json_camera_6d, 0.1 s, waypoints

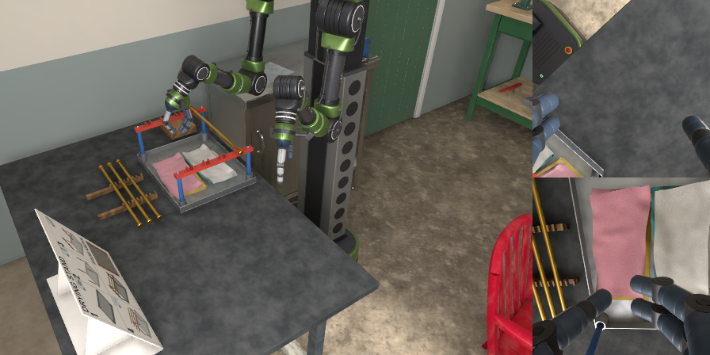R -323 -175 1730, -10 83 55, 82 -25 52, 16, tips 0 -17 146, 12 17 146, -12 16 146. L 53 -35 1433, 0 80 60, -18 59 -78, 113, tips 0 66 146, 12 -64 146, -12 -64 147. Base. Camera 1918, 0 -80 -61
{"right": {"position": [-0.323, -0.175, 1.730], "rotation": [-0.564, -0.500, 0.657, 0.820, -0.248, 0.516], "gripper": 0.016, "thumb": [0.000, -0.017, 0.146], "index": [0.012, 0.017, 0.146], "middle": [-0.012, 0.016, 0.146]}, "left": {"position": [0.053, -0.035, 1.433], "rotation": [0.983, 0.108, -0.149, -0.184, 0.594, -0.783], "gripper": 0.113, "thumb": [0.000, 0.066, 0.146], "index": [0.012, -0.064, 0.146], "middle": [-0.012, -0.064, 0.147]}, "base": [0.000, 0.000, 0.000]}

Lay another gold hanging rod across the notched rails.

{"right": {"position": [-0.372, -0.148, 1.711], "rotation": [-0.570, -0.492, 0.658, 0.816, -0.249, 0.521], "gripper": 0.017, "thumb": [0.000, -0.018, 0.146], "index": [0.012, 0.018, 0.147], "middle": [-0.012, 0.017, 0.146]}, "left": {"position": [0.053, -0.035, 1.433], "rotation": [0.983, 0.115, -0.144, -0.184, 0.594, -0.783], "gripper": 0.113, "thumb": [0.000, 0.065, 0.146], "index": [0.012, -0.064, 0.147], "middle": [-0.012, -0.064, 0.147]}, "base": [0.000, 0.000, 0.000]}
